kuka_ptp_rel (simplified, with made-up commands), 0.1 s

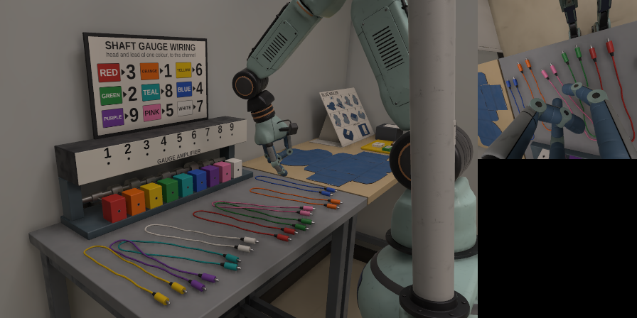R joints 1 13 115 -19 62 -37, 341 -79 1000, -27 -28 -92, 62 68 -39, 26, tips 0 29 102, 15 9 147, -15 9 147. Torso joints 272. Base. Camera -174 737 1295, 62 -74 -27, -77 -64 1

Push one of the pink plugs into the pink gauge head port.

PTP_REL {A1 0.90, A2 3.97, A3 -1.15, A4 -0.72, A5 -0.49, A6 3.30}
GRIP(26.5)
